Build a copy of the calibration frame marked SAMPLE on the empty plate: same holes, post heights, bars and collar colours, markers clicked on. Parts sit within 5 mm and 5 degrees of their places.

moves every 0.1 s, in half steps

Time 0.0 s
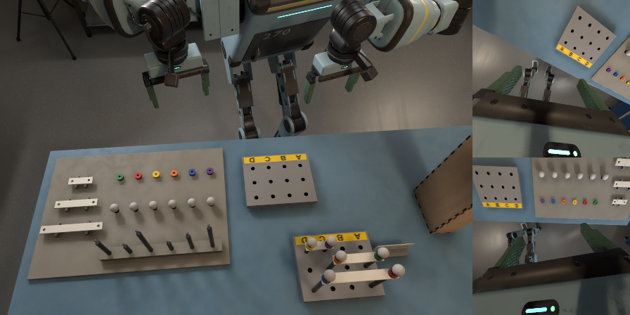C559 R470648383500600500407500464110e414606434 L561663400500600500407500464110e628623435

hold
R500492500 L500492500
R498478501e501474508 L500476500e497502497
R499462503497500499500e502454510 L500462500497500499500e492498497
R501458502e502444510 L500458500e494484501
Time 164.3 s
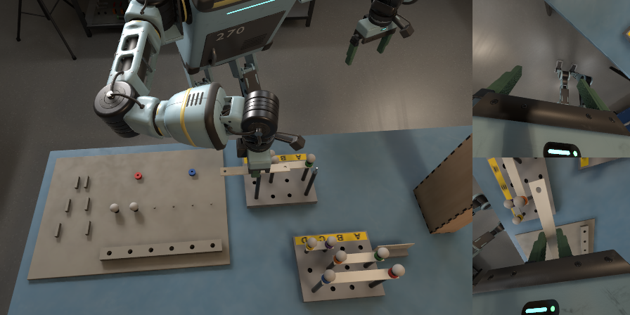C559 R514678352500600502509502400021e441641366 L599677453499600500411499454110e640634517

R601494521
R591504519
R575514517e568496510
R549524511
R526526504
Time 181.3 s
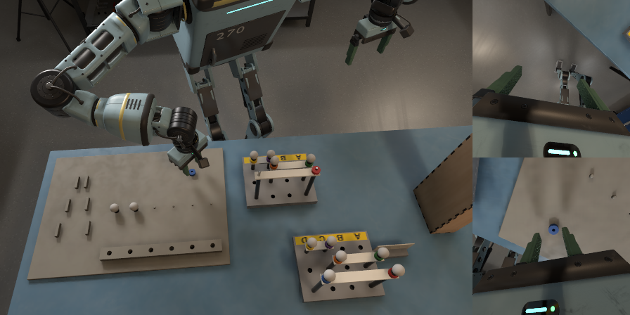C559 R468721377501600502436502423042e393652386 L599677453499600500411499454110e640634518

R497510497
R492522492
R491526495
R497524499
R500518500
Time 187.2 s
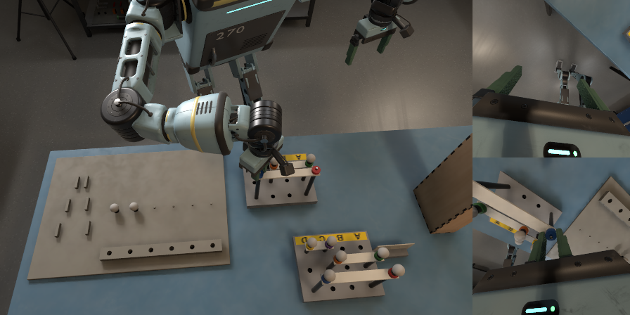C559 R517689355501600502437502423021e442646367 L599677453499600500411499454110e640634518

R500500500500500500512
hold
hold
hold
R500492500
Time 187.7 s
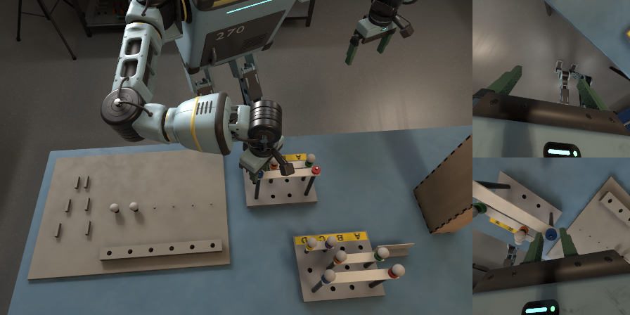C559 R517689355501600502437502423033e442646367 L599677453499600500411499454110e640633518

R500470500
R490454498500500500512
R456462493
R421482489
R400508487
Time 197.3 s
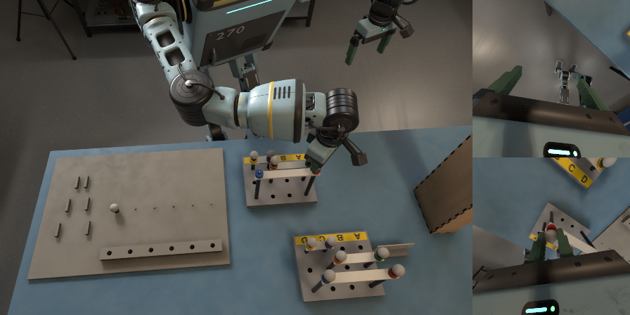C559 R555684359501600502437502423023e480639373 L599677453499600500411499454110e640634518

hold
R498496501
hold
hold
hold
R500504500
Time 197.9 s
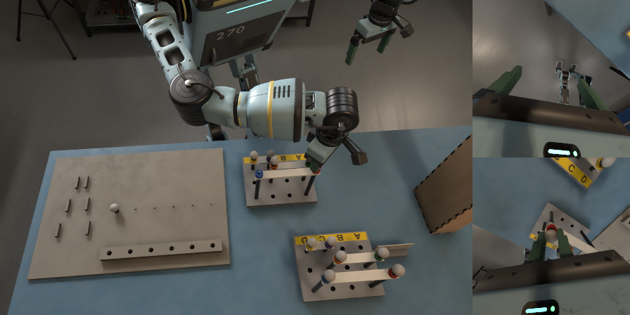C559 R555683359501600502437502423023e480638373 L599677453499600500411499454110e640633518

R500508500500500500513
hold
hold
hold
R500496500
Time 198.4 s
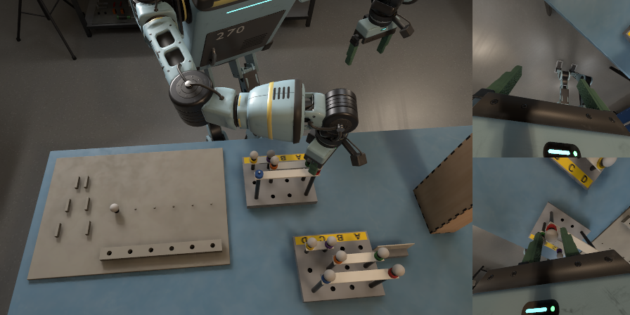C559 R555684359501600502437502423036e480639373 L599677453499600500411499454110e640633518

R500474500
R500452500
R500448500
R493460499501500502509
R458480494e458490484
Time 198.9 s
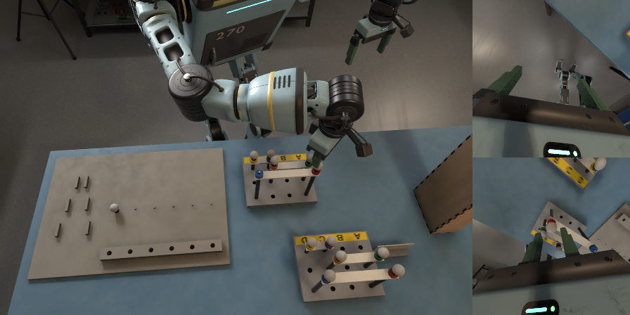C559 R554674359501600502437502423038e480634373 L599677453499600500411499454110e640633518

R416498489e416502467
R396510487e395514465
R394514488e392516473
R397518489
R397520489
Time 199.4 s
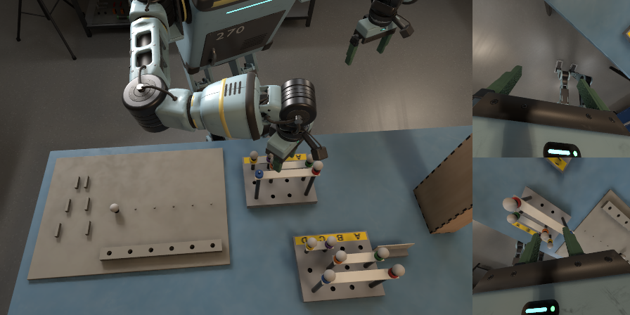C559 R529676356501600501437501423045e455636366 L599677453499600500411499454110e640633518

R396526487
R396524487
R398524488
R398526488
R398526488e400504522
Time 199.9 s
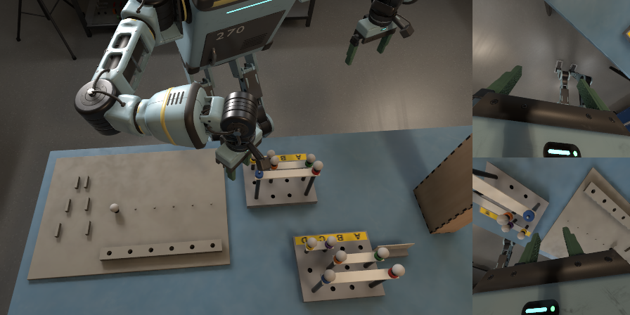C559 R502683353501600501437501423045e428641368 L599677453499600500411499454110e640634518

R397526489503500501500
R398526488
R398528488
R398528488
R398528488
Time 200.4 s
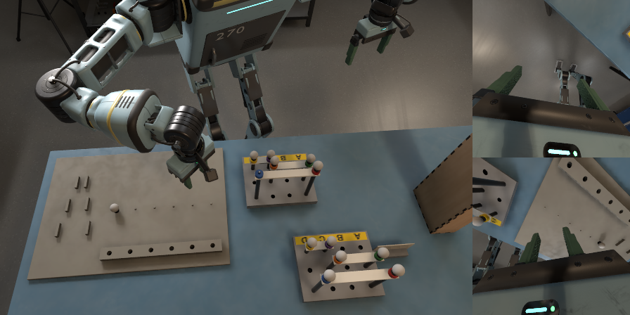C559 R474690350501600502437502423045e403642378 L599677453499600500411499454110e640634518

R400528487
R400530487
R401530489
R399532490
R401534489
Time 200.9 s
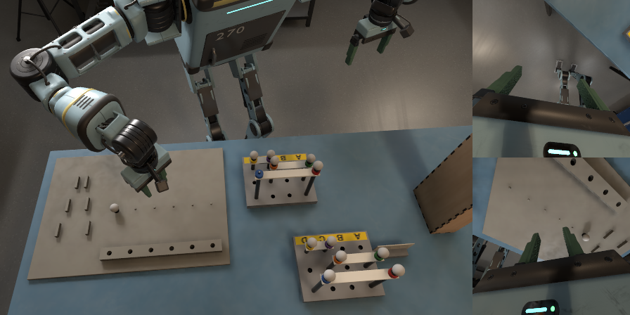C559 R447698347501600501437502423045e385641392 L599677453499600500411499454110e640634518

R401536489
R403540488
R406542489
R419544490502500499500
R433544492
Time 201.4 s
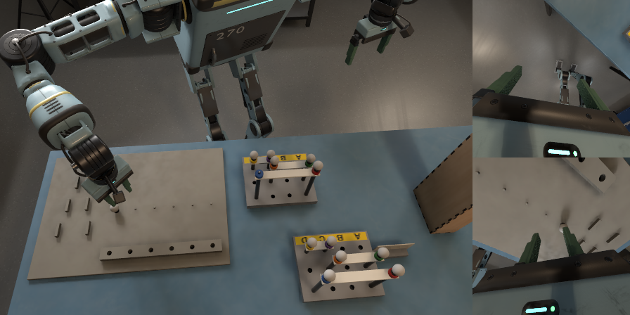C559 R422709345501600502437502423045e376637403 L599677453499600500411499454110e640634518

R456538495
R475530498
R491518500
hold
hold
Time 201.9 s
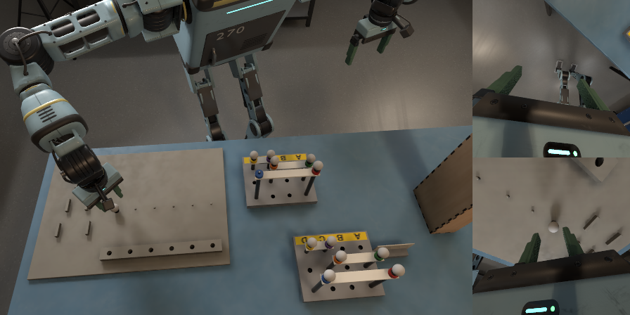C559 R416715344501600502436502423045e375637404 L599677453499600500411499454110e640634518

hold
R498516495
R494532492
R495538493
R498534496
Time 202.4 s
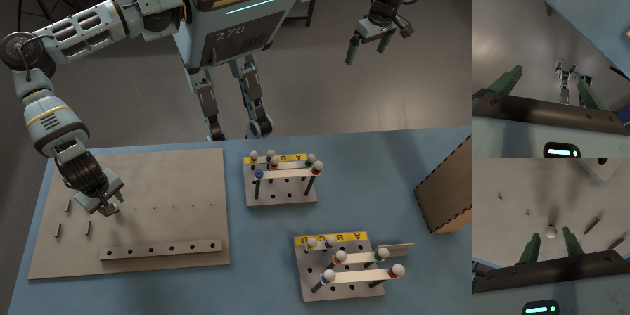C559 R415721343501600502436502423045e376639403 L599677453499600500411499454110e640634518

R500526500
R500514500
R500506500
hold
hold
R500498500500500500460
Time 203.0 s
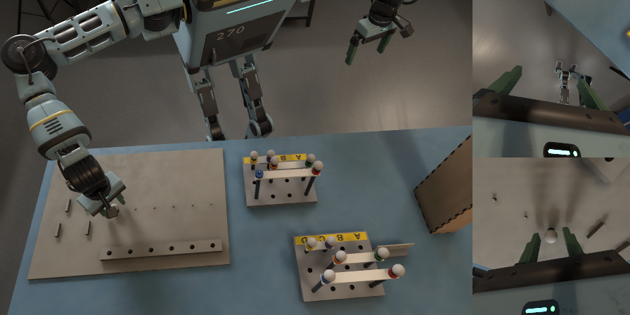C559 R415725343501600502436502423045e377640402 L599677453499600500411499454110e640634518

R500498500500500500460
R500500500500500500460
R500500500500500500470
hold
hold
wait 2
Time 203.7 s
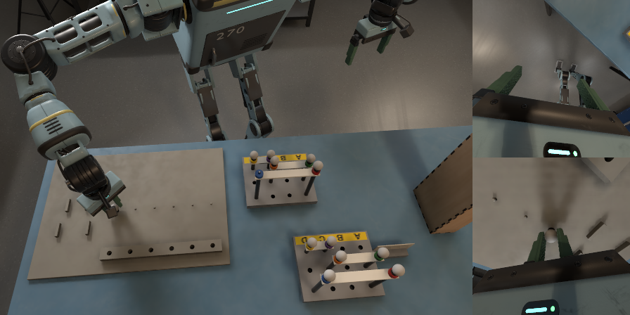C559 R415724343501600502436502423023e377640402 L599677453499600500411499454110e640634518

R500476500
R504450500
R532436503
R564436507
R585442509
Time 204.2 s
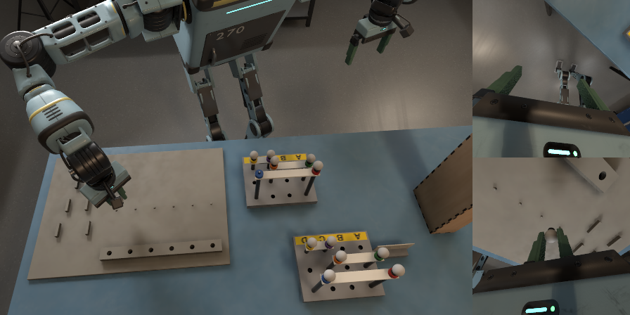C559 R424710344501600502437502423023e377638402 L599677453499600500411499454110e640634518

R592450510e524502465
R594454511500500500500e530504463
R596454510
R596460514
R597458512500500500500
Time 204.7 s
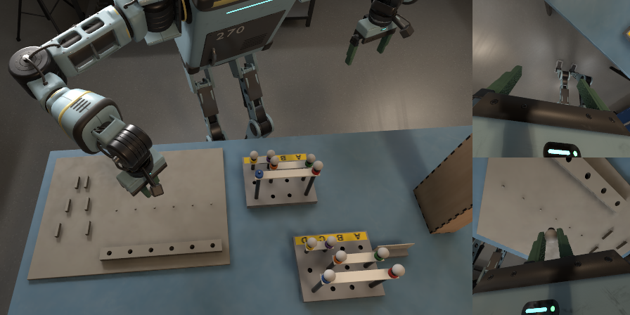C559 R449698347501600502437502423023e385640391 L599677453499600500411499454110e640634518

R597460512
R599462511
R600464513e570500450
R600464513e573496452
R599462511e578496454
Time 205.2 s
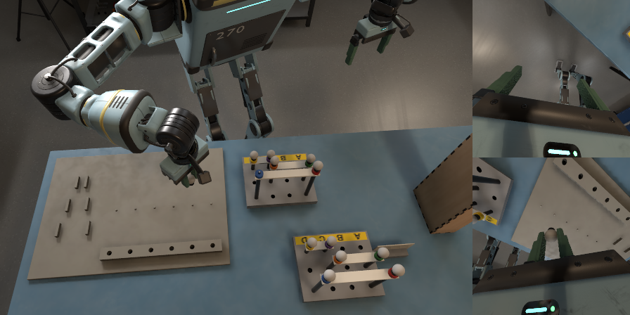C559 R473689349501600502437502423023e403641378 L599677453500600500411499454110e640633518

R599464511497500499500e584498458
R600464513e589494463
R600466513e593490468
R600470513e591488473
R600474513e593486478
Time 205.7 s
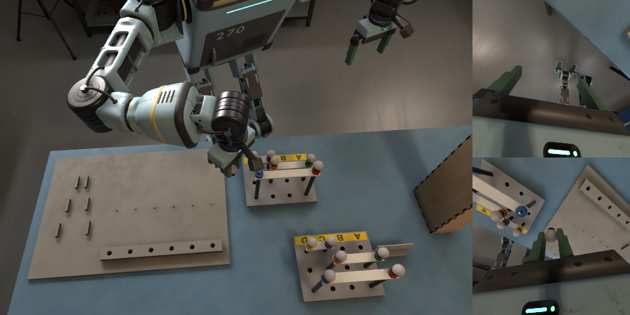C559 R503679353501600502437502423023e427640368 L599677453499600500411499454110e640634518

R593480512
R578490509
R553504507
R533514505
R516512502
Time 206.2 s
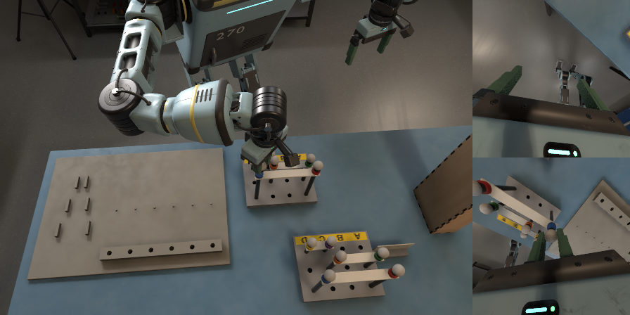C559 R519679355501600502437502423023e444639366 L599677453499600500411499454110e640634517

hold
hold
hold
R496502502
R495504502
R493506503
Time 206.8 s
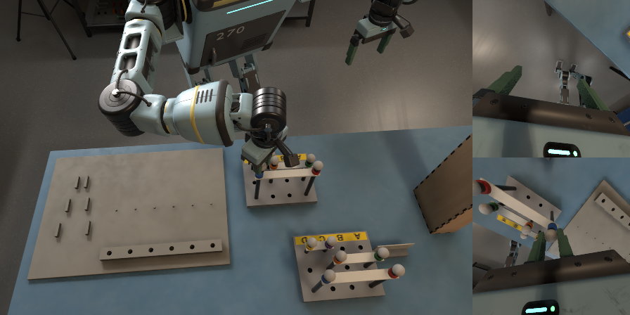C559 R518680355501600502437502423023e444639366 L599677453499600500411499454110e640634518

R495508502
R496510502
R498512501
R500512500
R500512500
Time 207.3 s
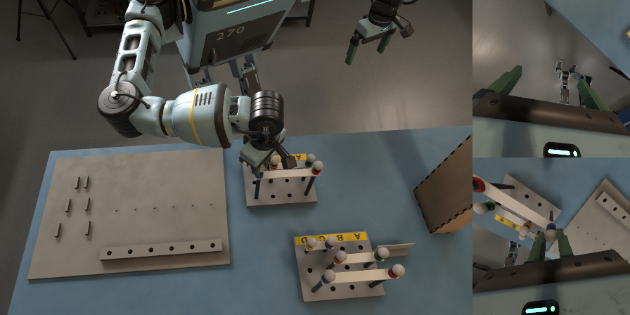C559 R518683355501600502437502423023e443641366 L599677453499600500411499454110e640634518

R500512500
R500508500
R500504500
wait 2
R500510500
R500516500
R499520498
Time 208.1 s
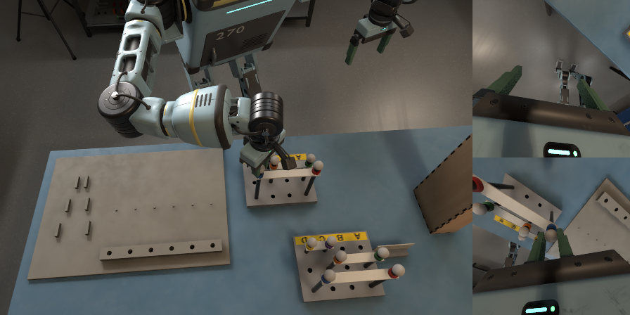C559 R518684355501600501437502423023e443642366 L599677453499600500411499454110e640634518

R499522498
R499522498
R497520499
R497508499
R497496499
R499494498
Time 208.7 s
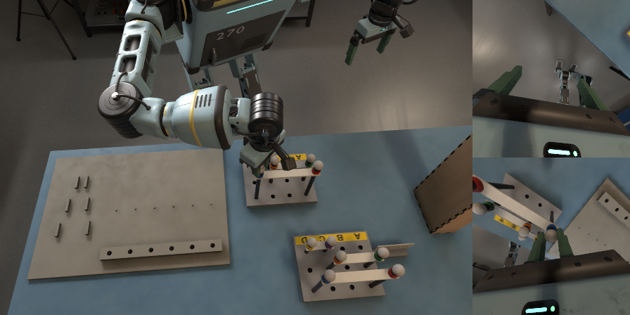C559 R518684355501600502437502423023e443642366 L599677453499600500411499454110e640634518

hold
hold
hold
hold
R499504498
R500508500498500501513
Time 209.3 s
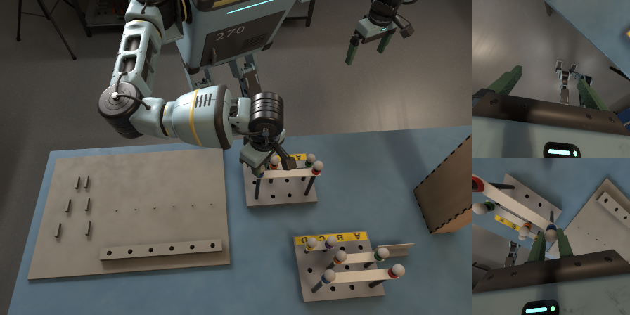C559 R518683355501600502437502423023e443642366 L599677453499600500411499454110e640634518

hold
hold
hold
R500496500
R500476500
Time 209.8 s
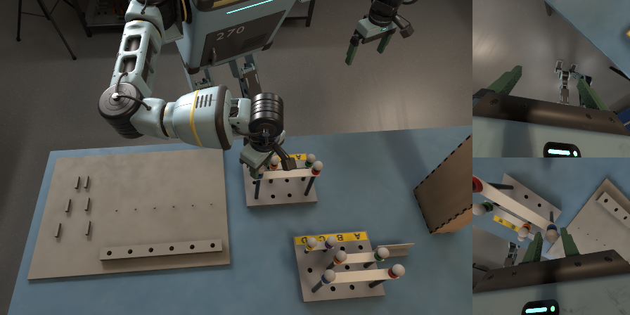C559 R518684355501600501437501423036e443642366 L599677453499600500411499454110e640634518

R500452500e504472498
R500438500e504462498
R495438504501500502540e502458499
R472456526501500502540e472466501
R447474548500500500540e441466504
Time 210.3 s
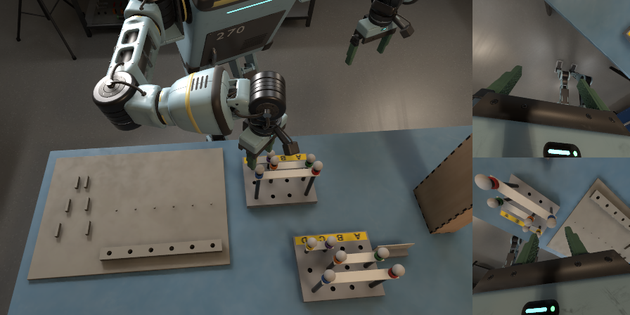C559 R516670358500600501437501422060e441633366 L599677453499600500411499454110e640633518

R433486560502500499540e429478507
R432486563502500499536e432488510
R433486562e431494513
R432488563e437498515
R432492563e436498518
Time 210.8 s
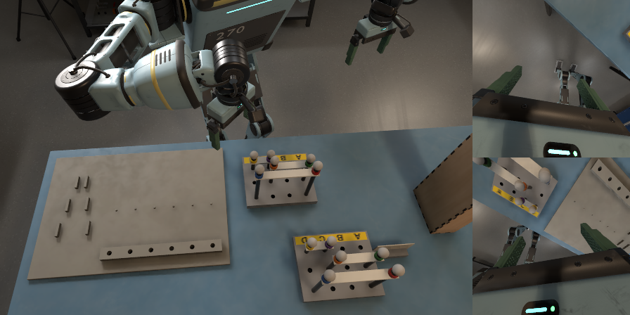C559 R500666372501600501437501422110e423629369 L599677453499600500411499454110e640634518

R432496563e439496520
R438500558
R446508550
R462518537
R477524521
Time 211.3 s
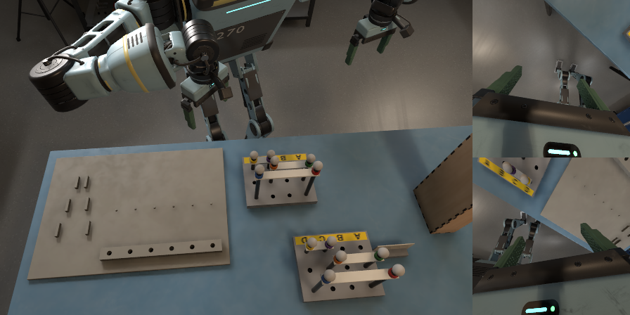C559 R483667388501600501437501422110e409630374 L599677453499600500411499454110e640633518

R489516509
hold
hold
hold
hold
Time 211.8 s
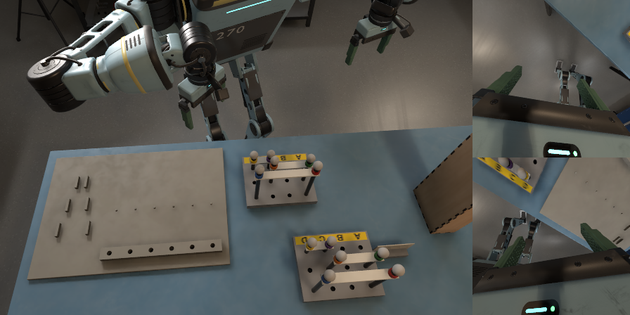C559 R482669389501600501437501422110e408631375 L599677453499600500411499454110e640633518

hold
hold
hold
hold
hold
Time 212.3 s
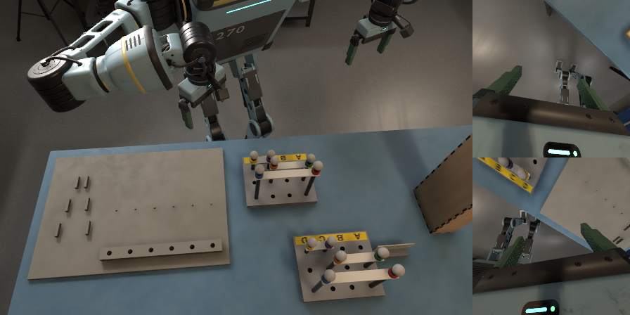C559 R482669389501600501437501422110e408631375 L599677453499600500411499454110e640633518

done
